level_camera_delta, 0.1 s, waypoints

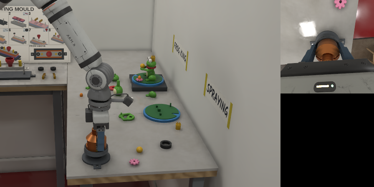R -100 669 1117, 0 100 0, 16 0 -99, 63. Camera 732, 2 41 91, 100 -4 0

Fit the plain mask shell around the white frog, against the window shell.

R500499500500501500517
